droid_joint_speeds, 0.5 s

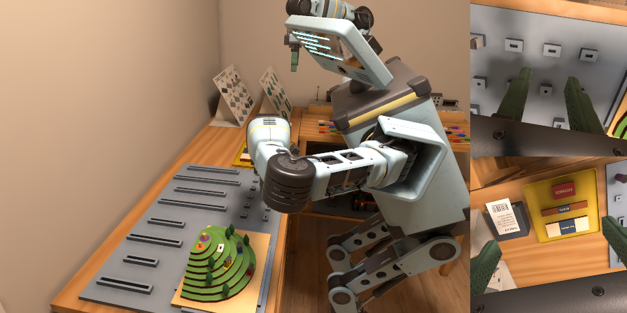R joints 26 142 42 105 149 -98 42, 352 -251 395, 0 0 -100, 0 100 0, 110. L joints 130 48 -93 128 98 -90 74, 398 185 99, 0 0 -100, 9 100 0, 37. Torso joints 354. Base. Camera 288 1016 635, 21 -86 -46, -97 -23 -2

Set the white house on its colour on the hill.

[0.00, 0.00, 0.00, 0.00, 0.00, 0.00, 0.00, 0.00, -0.11, -0.59, -0.04, -0.15, -0.12, 0.11, 0.59, 0.66, 0.000, 0.000, 0.000, 0.000]
